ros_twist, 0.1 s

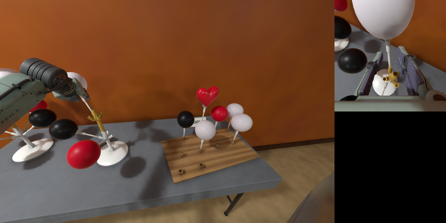R 875 71 420, 79 -8 -60, 5 -98 19, 34. Base. Camera 234 -45 644, 74 -42 -52, -50 -87 0

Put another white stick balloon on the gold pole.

twist: {linear: {x: -0.095, y: -0.090, z: 0.026}, angular: {x: 0.08, y: -0.03, z: 0.01}}
gripper: {position: 0.034}
cmd_vel: {linear: {x: 0.000, y: 0.000}, angular: {z: 0.00}}
